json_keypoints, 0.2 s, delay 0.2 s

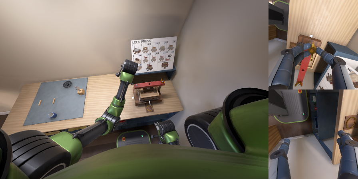R 130 -214 903, 25 0 -97, 97 0 25, 126, tips 0 -75 146, 12 74 147, -12 74 147. L 527 -25 1122, 0 1 -100, 98 20 0, 12, tips 0 15 145, 12 -15 146, -12 -14 146. Base. Head -9 60. Camera 97 -11 1726, 49 -7 -87, -15 -99 0
{"right": {"points": [100.0, -214.4, 1019.4, 58.9, -214.1, 885.1, 200.4, -213.7, 921.2], "thumb": [0.0, -74.9, 145.6], "index": [11.5, 73.7, 146.7], "middle": [-11.5, 73.7, 146.7]}, "left": {"points": [526.5, -25.5, 1242.3, 542.4, -21.6, 1122.4, 511.2, -27.9, 1122.3], "thumb": [0.0, 14.7, 145.0], "index": [11.5, -14.6, 146.1], "middle": [-11.5, -13.9, 146.0]}, "base": [0.0, 0.0, 0.000], "head": [-0.149, 1.049]}

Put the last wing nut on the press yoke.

{"right": {"points": [99.9, -214.8, 1019.4, 58.7, -214.6, 885.1, 200.3, -214.2, 921.1], "thumb": [0.0, -74.8, 145.6], "index": [11.5, 73.6, 146.8], "middle": [-11.5, 73.6, 146.8]}, "left": {"points": [518.1, -95.2, 1223.3, 528.1, -95.2, 1103.3, 508.1, -95.3, 1103.3], "thumb": [0.0, 0.4, 139.5], "index": [11.5, -1.8, 141.1], "middle": [-11.5, -2.6, 141.6]}, "base": [0.0, -0.1, 0.000]}
